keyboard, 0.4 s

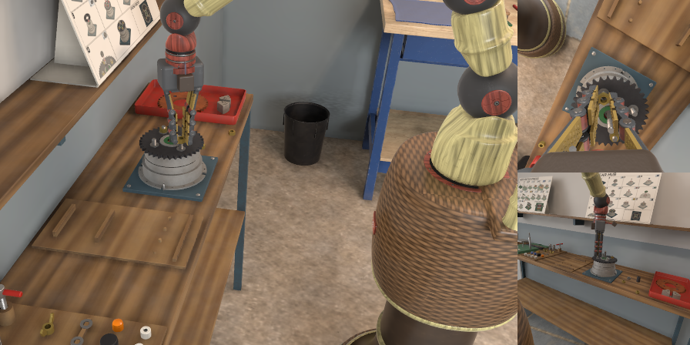R -141 661 1172, -1 100 0, -92 -1 -38, 16. Base. Camera 800, 3 54 84, 100 -6 0

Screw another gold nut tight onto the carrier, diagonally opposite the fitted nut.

> f9 l1 x6
